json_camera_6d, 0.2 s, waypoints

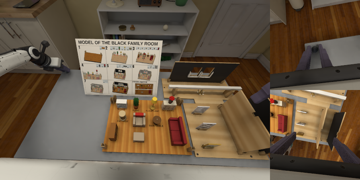R 418 22 325, 0 59 81, 100 -1 1, 128. L -466 -135 764, 3 10 99, 100 4 -3, 26. Base. Head 2 54. Camera 564, 0 -59 -81
{"right": {"position": [0.418, 0.022, 0.325], "rotation": [-0.018, -0.807, 0.590, 1.000, -0.014, 0.012], "gripper": 0.128}, "left": {"position": [-0.466, -0.135, 0.764], "rotation": [0.044, -0.994, 0.101, 0.999, 0.040, -0.033], "gripper": 0.026}, "base": [0.000, 0.000, 0.000], "head": [0.033, 0.944]}

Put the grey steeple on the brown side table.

{"right": {"position": [0.418, 0.022, 0.325], "rotation": [-0.018, -0.807, 0.590, 1.000, -0.014, 0.012], "gripper": 0.128}, "left": {"position": [-0.467, -0.135, 0.763], "rotation": [0.051, -0.993, 0.106, 0.998, 0.048, -0.033], "gripper": 0.016}, "base": [0.000, 0.000, 0.000], "head": [0.034, 0.944]}
